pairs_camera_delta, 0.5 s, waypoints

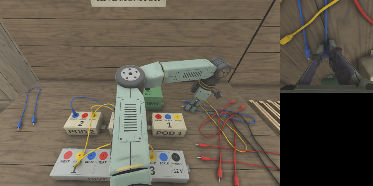R 274 74 659, -16 72 68, -36 60 -72, 11. Base. Head 0 40. Camera 502, 0 -77 -64

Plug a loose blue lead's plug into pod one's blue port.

position x=+48 y=-131 z=-130 rotation rx=+0.5 ry=+12.5 rz=-20.4 grip=-10 | base forward=+0 left=+0 turn_left=+0.0
